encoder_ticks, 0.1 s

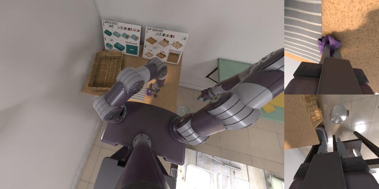R joints 34 28 23 114 1 15 -36, 330 -374 1001, 1 0 -100, 0 -100 0, 34. L joints -35 62 33 72 -31 26 65, 377 23 820, 0 28 -96, -1 -96 -28, 16. Torso joints 840. Base. Camera -6 10 1690, 35 9 -93, 25 -97 0
2438,2365,2309,3345,2061,2215,1643,34,1645,2748,2428,2869,1692,2341,2782,16,840,0,0,2048

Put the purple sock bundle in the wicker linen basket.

2436,2364,2308,3344,2059,2217,1647,34,1649,2757,2432,2863,1683,2334,2787,10,840,0,0,2048
